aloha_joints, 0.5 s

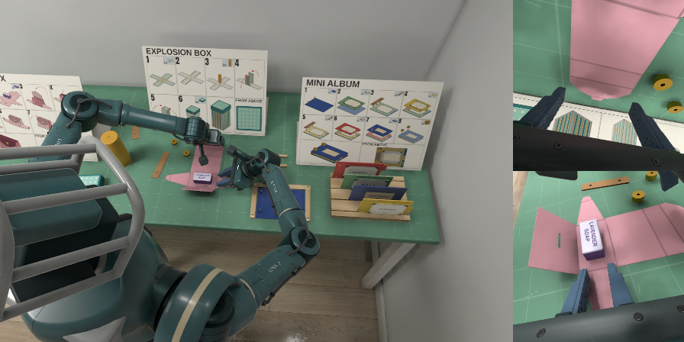R joints 57 20 -71 66 -72 68 -80, 482 16 17, -24 72 -66, 95 32 0, 26. L joints 92 19 -117 82 -113 63 -87, 584 117 44, 41 15 -90, -33 94 1, 91. Torso joints 383. Base. Camera -4 -377 1056, 46 24 -85, 43 -90 -3
[1.607, 0.330, -2.043, 1.424, -1.965, 1.102, -1.520, 0.83, 0.988, 0.357, -1.235, 1.155, -1.265, 1.181, -1.393, 0.24, 0.383, 0.000, 0.000, 0.000]

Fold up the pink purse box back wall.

[1.539, 0.300, -1.942, 1.169, -1.646, 1.159, -1.878, 1.00, 0.988, 0.357, -1.235, 1.154, -1.265, 1.180, -1.393, 0.24, 0.383, 0.000, 0.000, 0.000]
